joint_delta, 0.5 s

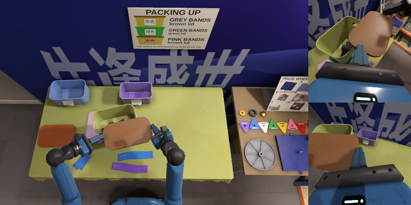R joints 0 14 121 27 -83 157, 611 -119 1234, 71 44 -55, 53 -85 1, 0. L joints 12 12 122 52 -95 138, 555 139 1234, 52 -69 -51, -80 -59 -2, 0. Torso joints 837. Base. Camera 332 -127 2247, 38 1 -93, 2 -100 0

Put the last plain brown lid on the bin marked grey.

R409534375471697487500 L573553386538556348500 B500500500
